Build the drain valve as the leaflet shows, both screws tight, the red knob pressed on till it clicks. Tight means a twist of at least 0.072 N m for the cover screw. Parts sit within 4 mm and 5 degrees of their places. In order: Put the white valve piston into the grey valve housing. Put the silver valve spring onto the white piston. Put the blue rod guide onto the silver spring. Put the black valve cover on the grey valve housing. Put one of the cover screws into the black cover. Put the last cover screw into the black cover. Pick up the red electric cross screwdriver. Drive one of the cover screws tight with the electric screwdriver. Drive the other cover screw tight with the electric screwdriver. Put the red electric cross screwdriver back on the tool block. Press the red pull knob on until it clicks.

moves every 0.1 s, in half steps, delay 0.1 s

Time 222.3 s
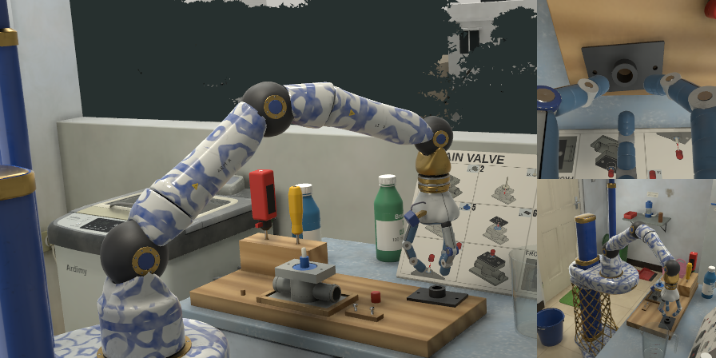C512 R573631639501600501464499593039t500473646i524513647m476514647e496546617

hold
R500500500
hold
hold
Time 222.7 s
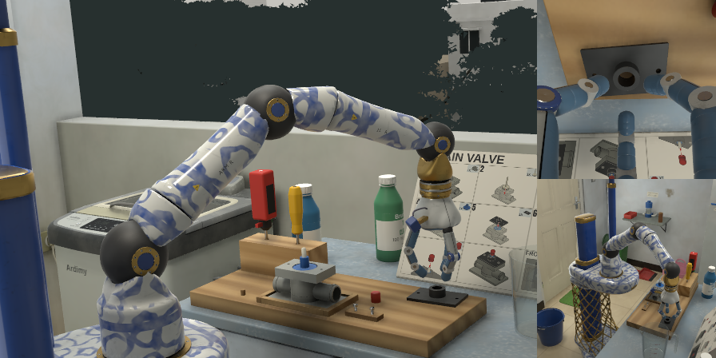C512 R574633639501600501464499593039t500473646i524513647m476514647e497547618

hold
R498520498
R497538495
R499542496
R498532498
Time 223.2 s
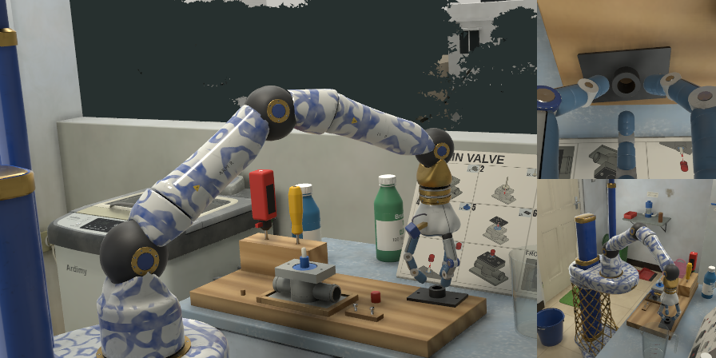C512 R573637639501600501464499593039t500473646i524513647m476514647e497548618

R498520500
hold
hold
hold
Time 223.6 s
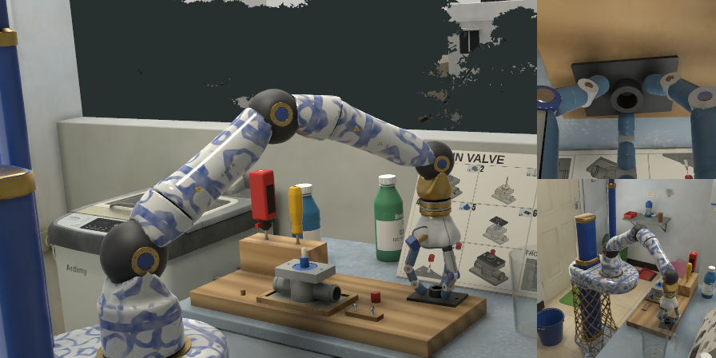C512 R573641638501600501464499593039t500473646i524513647m476514647e498550618

Rt500505500i496498500m505498500
hold
Ri496498500m505497500
Rt500505500i495498500m505497500
Ri495498500m501499500
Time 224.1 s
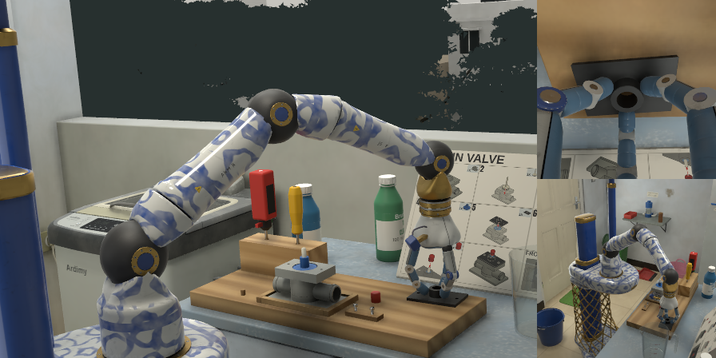C512 R573641638501600501464499593030t500477647i520512647m481511647e498549618

Rt500502499i497498498m504498498
Rt500506497i491495495m510494495
Rt500511495i486491492m516491492
R498486500t500509496i489494495m512493494
R496464499
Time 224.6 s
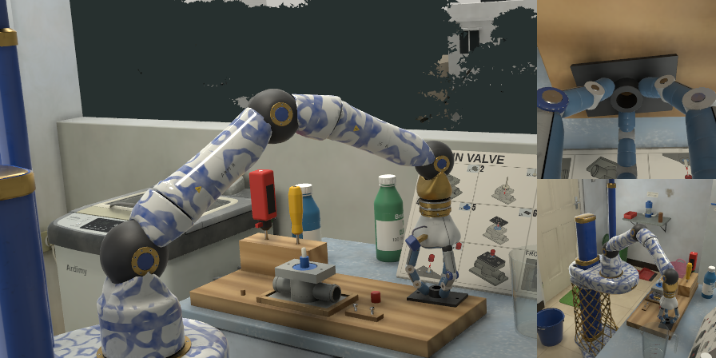C512 R573641638501600501464499593027t500479646i519510646m482511646e498549618

R485442501
R471424504
R449420508500502500500i488494494m511492494
R426428511t500510496i486494494m513491494
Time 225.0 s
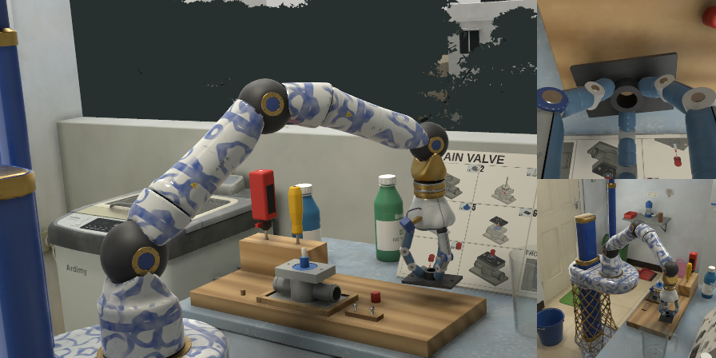C512 R570630639502600502464499593027t500479646i519510646m482511646e493543617

R409444514498502502500t500511495i485493493m514491493
R397456515500504502500t500512495i484492493m515490492
R393466514500504502500
R395470515500504502500
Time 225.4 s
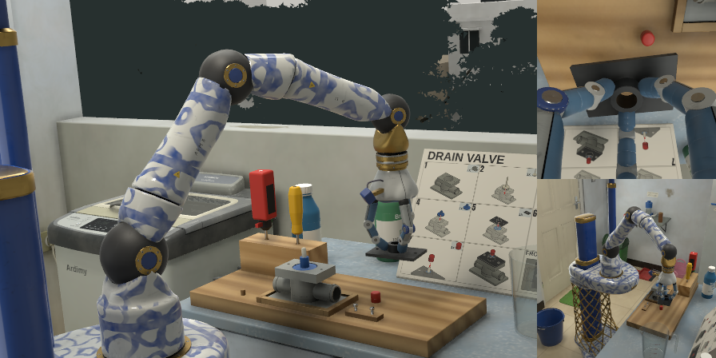C512 R552617642502600502466499594026t500479646i519510646m482511646e477529614

R395472515
R392472516500502502500
R395472515500504502500
R399472514
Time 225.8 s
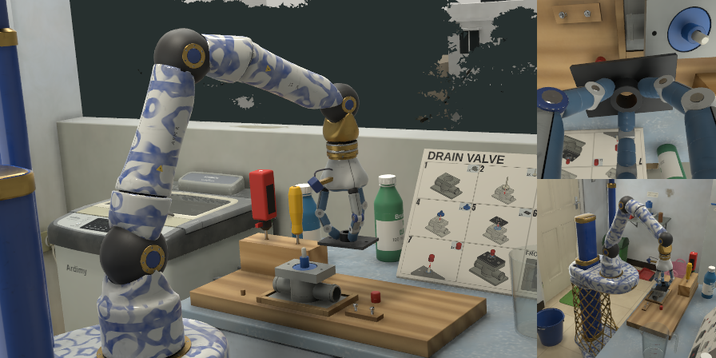C512 R529611645503600502468499595026t500479646i519510646m482510646e460520607

R416490511
R443522508500502502500
R472542504
R491542502
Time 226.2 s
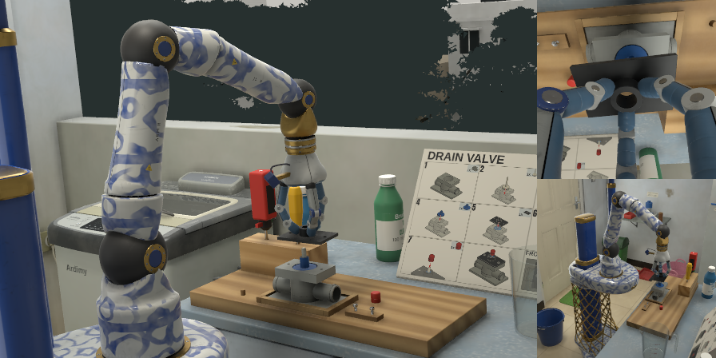C512 R512610648503600502470499595026t500479646i519510646m482510646e450516600

R498530500500500502500
hold
R500502500
hold
